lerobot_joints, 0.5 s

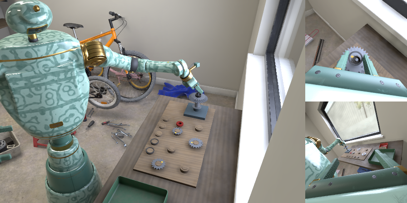R joints 22 48 -13 114 -73 73 -70, 401 -153 352, 7 99 -7, 98 -9 -19, 110. L joints -39 45 62 95 54 -86 -110, 152 800 177, 10 64 -76, 98 -18 -3, 43. Torso joints 437. Base. Camera 1153 25 919, -75 35 -56, 43 90 0
{"right_j1.pos": 22.5, "right_j2.pos": 48.1, "right_j3.pos": -13.2, "right_j4.pos": 113.9, "right_j5.pos": -72.9, "right_j6.pos": 72.9, "right_j7.pos": -69.5, "right_grip.pos": 100, "left_j1.pos": -39.0, "left_j2.pos": 44.6, "left_j3.pos": 61.9, "left_j4.pos": 94.6, "left_j5.pos": 53.9, "left_j6.pos": -85.9, "left_j7.pos": -109.6, "left_grip.pos": 39, "t1.pos": 436.7, "forward.pos": 0.0, "left.pos": 0.0, "turn_left.pos": 0.0}

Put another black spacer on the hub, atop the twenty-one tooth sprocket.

{"right_j1.pos": 22.5, "right_j2.pos": 48.1, "right_j3.pos": -13.2, "right_j4.pos": 113.9, "right_j5.pos": -72.9, "right_j6.pos": 72.9, "right_j7.pos": -69.6, "right_grip.pos": 100, "left_j1.pos": -38.7, "left_j2.pos": 44.0, "left_j3.pos": 60.3, "left_j4.pos": 93.5, "left_j5.pos": 52.0, "left_j6.pos": -83.4, "left_j7.pos": -110.1, "left_grip.pos": 27, "t1.pos": 436.7, "forward.pos": 0.0, "left.pos": -0.1, "turn_left.pos": 0.0}
